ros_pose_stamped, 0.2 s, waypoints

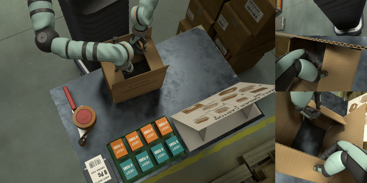R 485 -161 1035, -41 -41 -82, 48 67 -57, 0, tips 11 30 104, 17 39 104, 4 42 103. L 466 -11 1039, 52 29 -80, 48 68 56, 0, tips 13 -36 103, 19 -48 104, 2 -45 106. Base. Camera 947 -412 2092, -29 23 -93, 58 82 2
right_pose: {position: {x: 0.4855, y: -0.1610, z: 1.0350}, orientation: {x: -0.306, y: -0.903, z: 0.271, w: 0.134}}
right_gripper: {position: 0.0000}
right_thumb: {thumb_x: 0.0109, thumb_y: 0.0297, thumb_z: 0.1038}
right_index: {index_x: 0.0171, index_y: 0.0390, index_z: 0.1044}
right_middle: {middle_x: 0.0038, middle_y: 0.0422, middle_z: 0.1033}
left_pose: {position: {x: 0.4658, y: -0.0109, z: 1.0385}, orientation: {x: 0.323, y: 0.892, z: 0.239, w: 0.207}}
left_gripper: {position: 0.0000}
left_thumb: {thumb_x: 0.0132, thumb_y: -0.0359, thumb_z: 0.1031}
left_index: {index_x: 0.0185, index_y: -0.0475, index_z: 0.1041}
left_middle: {middle_x: 0.0021, middle_y: -0.0449, middle_z: 0.1058}
base: {forward: 0.0000, left: 0.0000, turn_left: 0.000}

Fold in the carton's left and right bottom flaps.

right_pose: {position: {x: 0.4874, y: -0.1584, z: 1.0303}, orientation: {x: -0.301, y: -0.908, z: 0.259, w: 0.134}}
right_thumb: {thumb_x: 0.0110, thumb_y: 0.0281, thumb_z: 0.1038}
right_index: {index_x: 0.0172, index_y: 0.0400, index_z: 0.1044}
right_middle: {middle_x: 0.0032, middle_y: 0.0427, middle_z: 0.1039}
left_pose: {position: {x: 0.4667, y: -0.0120, z: 1.0345}, orientation: {x: 0.319, y: 0.897, z: 0.235, w: 0.198}}
left_thumb: {thumb_x: 0.0132, thumb_y: -0.0349, thumb_z: 0.1032}
left_index: {index_x: 0.0191, index_y: -0.0486, index_z: 0.1041}
left_middle: {middle_x: 0.0022, middle_y: -0.0460, middle_z: 0.1059}
